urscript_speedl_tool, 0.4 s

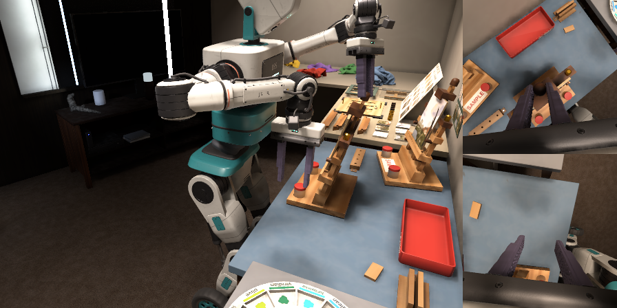R 167 462 804, 0 100 0, -89 0 46, 61. L 423 290 1047, 5 96 -28, -83 -12 -55, 25. Base. Camera 669, 0 43 90, 100 1 0

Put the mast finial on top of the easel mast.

speedl(in_tool([0.000, 0.000, 0.000, 0.00, 0.00, 0.00]), a=5) # right
rq_move(134) # right
speedl(in_tool([-0.014, 0.001, 0.025, -0.01, -0.01, 0.00]), a=5) # left
rq_move(255) # left
set_base([0.000, 0.000, 0.000])
